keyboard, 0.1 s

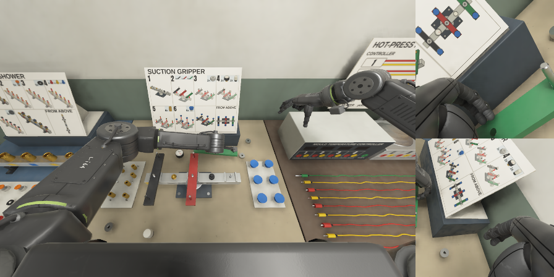R 321 366 384, 0 100 0, -64 0 77, 81, tips 13 -11 103, 20 89 104, 5 90 105, -9 34 56, -18 33 50. L 39 581 383, 0 100 -3, -2 -3 -100, 22, tips 11 -22 103, 19 -54 105, 6 -58 105, -8 -35 48, -18 -34 44. Base. Head 0 52. Camera 649, 0 79 61, 100 0 0

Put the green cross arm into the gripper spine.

L> d4 r8 s4 e4 x15
